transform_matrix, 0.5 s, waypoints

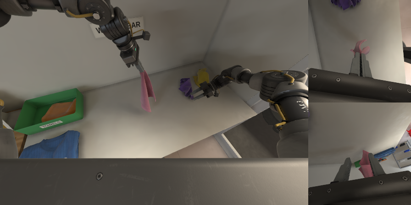R 579 -287 152, -14 77 -62, -99 -7 14, 45. L 547 64 415, 12 -32 -94, -99 -2 -12, 2. Base. Head 0 56. Camera 121 0 747, 56 0 -83, 0 -100 0
right matrix: -0.064 -0.988 -0.143 0.579 -0.628 -0.072 0.775 -0.287 -0.775 0.139 -0.616 0.152; gripper: 0.045
left matrix: -0.022 -0.993 0.118 0.547 -0.948 -0.017 -0.319 0.064 0.319 -0.119 -0.940 0.415; gripper: 0.002
base: 0.000 0.000 0.000
head: -0.001 0.977

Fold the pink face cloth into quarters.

left matrix: -0.024 -0.993 0.118 0.547 -0.948 -0.015 -0.319 0.064 0.319 -0.120 -0.940 0.416
base: 0.000 0.000 -0.001
